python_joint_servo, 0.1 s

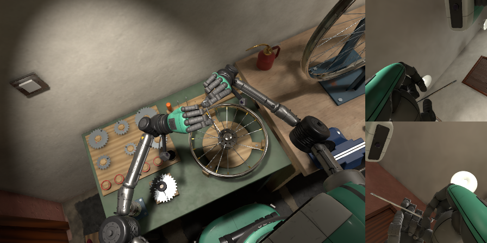R joints 68 15 -50 60 5 90 71, 460 15 485, -36 92 16, -37 -30 88, 0, tips 17 39 107, 19 52 108, 7 44 64, -10 42 58, -22 41 52. L joints 77 40 -72 85 18 76 57, 418 4 464, -21 -98 -2, 44 -8 -89, 6, tips 17 -32 106, 18 -62 108, 6 -43 74, -10 -40 66, -22 -39 60. Torso joints 330. Base. Camera 138 137 1181, 40 -6 -91, -40 -91 -11
right.servo_j([1.191, 0.268, -0.877, 1.042, 0.082, 1.567, 1.231])
right.gripper.move(0.000)
right.move_thumb(0.017, 0.039, 0.107)
right.move_index(0.019, 0.052, 0.108)
right.move_middle(0.007, 0.044, 0.064)
right.move_ring(-0.010, 0.042, 0.058)
right.move_little(-0.022, 0.041, 0.052)
left.servo_j([1.338, 0.691, -1.264, 1.487, 0.314, 1.333, 0.996])
left.gripper.move(0.006)
left.move_thumb(0.017, -0.032, 0.106)
left.move_index(0.018, -0.062, 0.108)
left.move_middle(0.006, -0.043, 0.074)
left.move_ring(-0.010, -0.040, 0.066)
left.move_little(-0.022, -0.039, 0.060)
torso.move(0.330)
base.move(0.000, 0.000, 0.000)

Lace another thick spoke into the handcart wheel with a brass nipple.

right.servo_j([1.191, 0.268, -0.877, 1.043, 0.082, 1.566, 1.231])
right.move_thumb(0.018, 0.043, 0.104)
right.move_index(0.020, 0.047, 0.106)
right.move_middle(0.007, 0.045, 0.064)
right.move_little(-0.021, 0.041, 0.052)
left.servo_j([1.336, 0.687, -1.263, 1.490, 0.311, 1.327, 0.989])
left.move_index(0.018, -0.062, 0.107)
left.move_middle(0.007, -0.043, 0.074)
